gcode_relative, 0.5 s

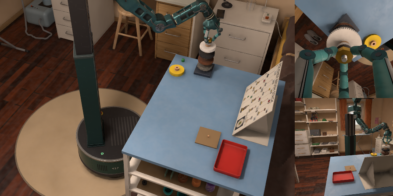R 636 12 250, 0 0 -100, -98 18 0, 30, tips 0 -23 151, 21 12 151, -20 11 151. Base. Camera 1 -1736 1545, 10 70 -70, 99 -14 1

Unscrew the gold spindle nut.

G91 G1 X-0.3 Y0.9 Z-0.8 A0.2 B0.4 C-23.4 S31.2
M100 (thumb) 0.0 -16.7 7.4
M100 (index) 20.8 12.3 10.8
M100 (middle) -19.7 10.7 10.5
